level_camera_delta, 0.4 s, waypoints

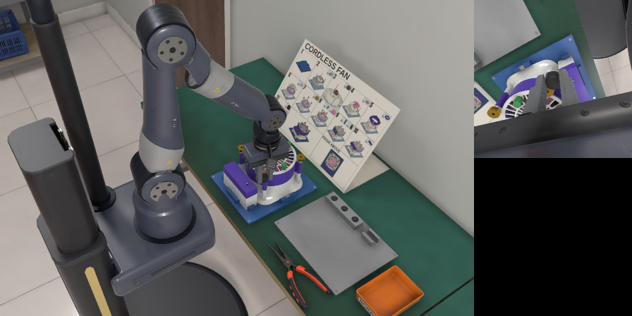R 79 977 880, 0 100 0, -92 0 -38, 20. Base. Camera 1128, 0 72 70, 100 -1 0

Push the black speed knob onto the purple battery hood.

R456519533501500501480 B500500500
